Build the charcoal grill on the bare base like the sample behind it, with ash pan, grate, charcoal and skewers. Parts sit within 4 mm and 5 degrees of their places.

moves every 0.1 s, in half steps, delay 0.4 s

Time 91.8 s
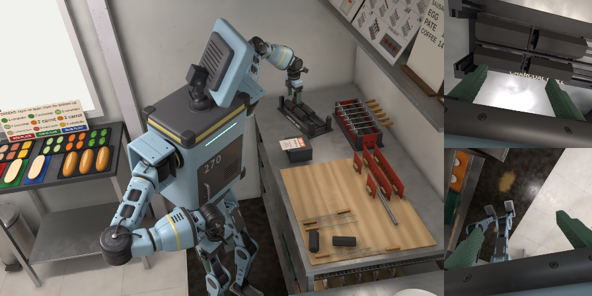C537 R460796490500600500432500426110e389733462 L568799744500600499535499406090e514698713

L546498372498508499500
L545500369500508500500
L544500371500508500500
L542500371498508499503
L536500369498508499500
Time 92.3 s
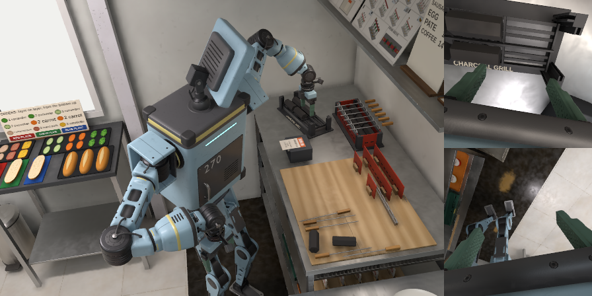C537 R460796490500600500432500426110e389733462 L579799710500600499527499404091e524690706

L531500367500508500500
L525498365500510500500
L521498366500510500500
L514500366498508499500
L507500364498508499500
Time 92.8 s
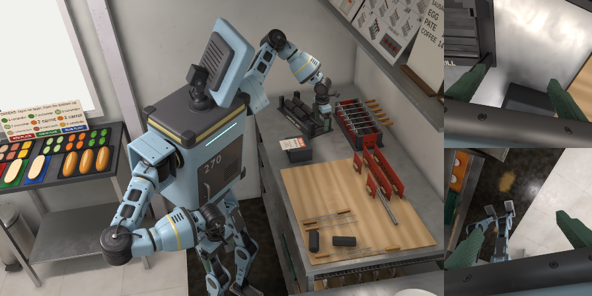C537 R460796490500600500432500426110e389733462 L590799675500600499519499402094e539693700

L500500364500510500500
L494500364500510500503
L486500364500508500500
L479500366500508500500
L470500367500510500500e543630409
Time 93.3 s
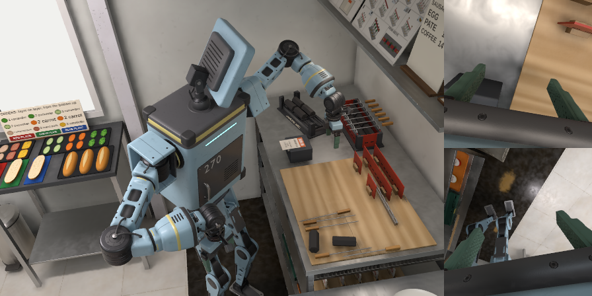C537 R460796490500600500432500426110e389733462 L593798639500600500511500401094e554713695

L464498367500510500500e540604393
L457498367500510500500e532584384
L452500372500510500500e527564381
L447500375500510500500e525536384
L442502377499508502503e525512386
